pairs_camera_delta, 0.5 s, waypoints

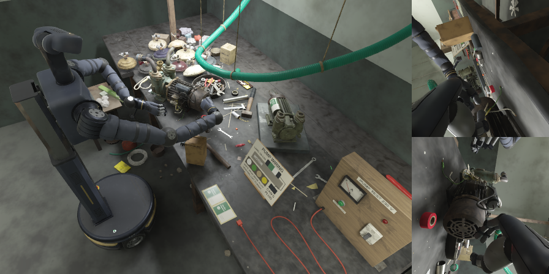R 29 -201 1601, 34 -29 89, -84 -52 15, 26, tips 15 26 125, 24 67 125, 6 67 126, -10 41 66, -21 39 59. L -256 -172 1653, 71 -16 68, -64 -56 53, 4, tips 17 -33 106, 18 -61 108, 7 -43 74, -10 -40 66, -21 -39 59. Base. Camera 1932, 0 -68 -73

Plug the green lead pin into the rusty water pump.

R: position x=+0 y=+0 z=+0 grip=+1 thumb thumb_x=+0 thumb_y=+0 thumb_z=+0 index index_x=+0 index_y=-1 index_z=+0 middle middle_x=+0 middle_y=+0 middle_z=+0 ring ring_x=+0 ring_y=+0 ring_z=+0 little little_x=+0 little_y=+0 little_z=+0 | L: position x=+38 y=+63 z=+6 rotation rx=-22.4 ry=-19.4 rz=+12.5 thumb thumb_x=+0 thumb_y=+1 thumb_z=+0 index index_x=+0 index_y=+0 index_z=+0 middle middle_x=+0 middle_y=+0 middle_z=+0 ring ring_x=+0 ring_y=+0 ring_z=+0 little little_x=+0 little_y=+0 little_z=+0 | base forward=+0 left=+0 turn_left=+0.0
